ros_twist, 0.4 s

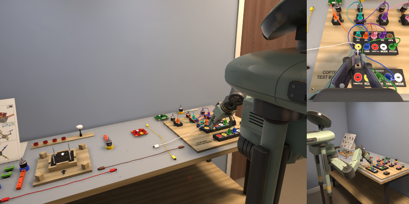R 637 -140 78, 62 0 -79, 0 -100 0, 13. Base. Camera -172 513 539, 88 -35 -31, -39 -92 -5

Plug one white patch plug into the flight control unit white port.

twist: {linear: {x: 0.000, y: 0.000, z: 0.000}, angular: {x: 0.00, y: 0.00, z: 0.00}}
gripper: {position: 0.010}
cmd_vel: {linear: {x: 0.000, y: 0.000}, angular: {z: 0.000}}
